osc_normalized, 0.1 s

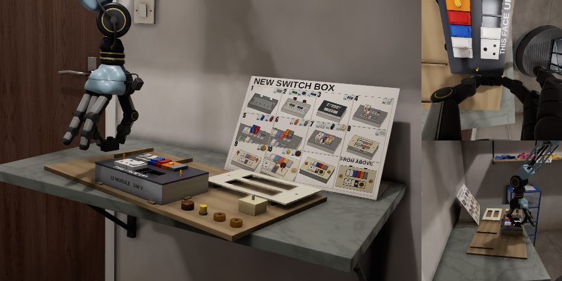R 600 -176 123, -3 1 -100, -98 22 3, 40, tips 0 -33 175, 30 94 176, 0 29 178, -30 101 174. Camera -355 -970 374, 86 46 -20, 48 -88 4

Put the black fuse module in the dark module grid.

[-0.030, -0.150, -0.006, 0.000, 0.000, 0.000, 0.67, 0.000, 0.000, 0.000, 0.000, 0.000, 0.000, 0.000, 0.000, 0.000, 0.000, 0.000, 0.000]
